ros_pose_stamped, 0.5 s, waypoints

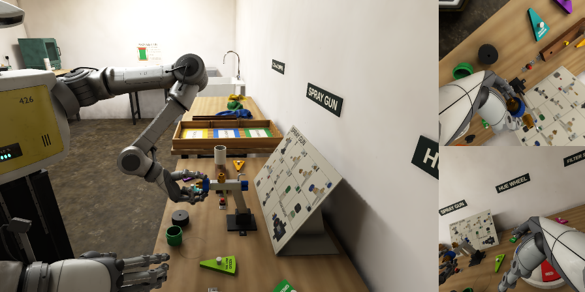R 616 -62 200, -8 84 -53, 97 18 13, 104, tips 9 -10 133, 25 112 135, 7 113 135, -11 113 131. L 553 275 159, 85 53 0, 3 -5 100, 48, tips 13 -18 134, 25 -83 136, 7 -82 135, -11 -43 71. Base. Camera 938 -295 596, -45 80 -40, 87 49 -1
right_pose: {position: {x: 0.6156, y: -0.0617, z: 0.1996}, orientation: {x: -0.535, y: -0.693, z: -0.352, w: 0.331}}
right_gripper: {position: 0.1037}
right_thumb: {thumb_x: 0.0088, thumb_y: -0.0100, thumb_z: 0.1331}
right_index: {index_x: 0.0249, index_y: 0.1123, index_z: 0.1349}
right_middle: {middle_x: 0.0065, middle_y: 0.1127, middle_z: 0.1353}
right_ring: {ring_x: -0.0114, ring_y: 0.1131, ring_z: 0.1313}
left_pose: {position: {x: 0.5532, y: 0.2746, z: 0.1593}, orientation: {x: 0.361, y: 0.607, z: 0.628, w: 0.325}}
left_gripper: {position: 0.0477}
left_thumb: {thumb_x: 0.0133, thumb_y: -0.0185, thumb_z: 0.1339}
left_index: {index_x: 0.0253, index_y: -0.0825, index_z: 0.1358}
left_middle: {middle_x: 0.0072, middle_y: -0.0823, middle_z: 0.1350}
left_ring: {ring_x: -0.0105, ring_y: -0.0435, ring_z: 0.0708}
base: {forward: 0.0000, left: 0.0000, turn_left: 0.000}

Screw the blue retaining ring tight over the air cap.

right_pose: {position: {x: 0.6157, y: -0.0606, z: 0.1997}, orientation: {x: -0.535, y: -0.694, z: -0.351, w: 0.330}}
right_thumb: {thumb_x: 0.0088, thumb_y: -0.0099, thumb_z: 0.1331}
right_index: {index_x: 0.0249, index_y: 0.1122, index_z: 0.1349}
right_middle: {middle_x: 0.0065, middle_y: 0.1127, middle_z: 0.1354}
right_ring: {ring_x: -0.0114, ring_y: 0.1130, ring_z: 0.1314}
left_pose: {position: {x: 0.5533, y: 0.2773, z: 0.1599}, orientation: {x: 0.012, y: 0.706, z: 0.379, w: 0.598}}
left_gripper: {position: 0.0479}
left_thumb: {thumb_x: 0.0138, thumb_y: -0.0183, thumb_z: 0.1339}
left_index: {index_x: 0.0253, index_y: -0.0827, index_z: 0.1358}
left_middle: {middle_x: 0.0071, middle_y: -0.0829, middle_z: 0.1351}
left_ring: {ring_x: -0.0105, ring_y: -0.0435, ring_z: 0.0709}
